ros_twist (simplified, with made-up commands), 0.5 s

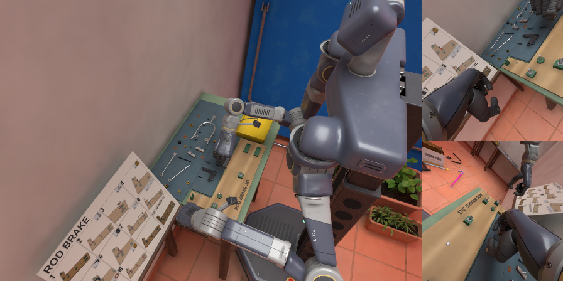R 356 47 46, 0 10 -99, -11 99 10, 9, tips 18 30 107, 18 64 108, 6 43 74, -10 41 66, -21 39 59. L 361 339 65, 0 0 -100, -91 42 0, 8, tips 18 -30 106, 18 -64 108, 6 -43 74, -10 -40 66, -22 -39 60. Base. Camera 138 705 1005, 26 -59 -76, -92 -39 0

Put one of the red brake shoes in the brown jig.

right_twist: {linear: {x: 0.239, y: -0.075, z: -0.004}, angular: {x: -0.03, y: 0.03, z: 0.07}}
right_gripper: {position: 0.009}
right_thumb: {thumb_x: 0.000, thumb_y: 0.000, thumb_z: 0.000}
right_index: {index_x: 0.000, index_y: 0.000, index_z: 0.000}
right_middle: {middle_x: 0.000, middle_y: 0.000, middle_z: 0.000}
right_ring: {ring_x: 0.000, ring_y: 0.000, ring_z: 0.000}
right_little: {little_x: 0.000, little_y: 0.000, little_z: 0.000}
left_twist: {linear: {x: 0.001, y: 0.000, z: 0.000}, angular: {x: 0.00, y: 0.00, z: 0.00}}
left_gripper: {position: 0.009}
left_thumb: {thumb_x: 0.000, thumb_y: 0.000, thumb_z: 0.000}
left_index: {index_x: 0.000, index_y: 0.000, index_z: 0.000}
left_middle: {middle_x: 0.000, middle_y: 0.000, middle_z: 0.000}
left_ring: {ring_x: 0.000, ring_y: 0.000, ring_z: 0.000}
left_little: {little_x: 0.000, little_y: 0.000, little_z: 0.000}
cmd_vel: {linear: {x: 0.000, y: 0.000}, angular: {z: 0.000}}
